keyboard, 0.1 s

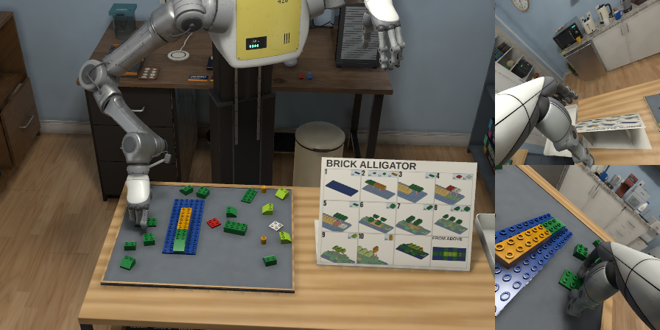R -298 1208 1385, -1 100 0, 3 0 -100, 13, tips 16 30 122, 18 72 123, 7 47 76, -11 44 68. L 325 670 1412, 0 100 0, -36 0 93, 104, tips 9 10 133, 25 -112 135, 6 -113 135, -11 -113 131. Base. Camera 1222, 0 58 81, 100 -1 0

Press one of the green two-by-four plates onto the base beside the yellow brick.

R> d1 r7 q1 x13 middle 0 0 -1
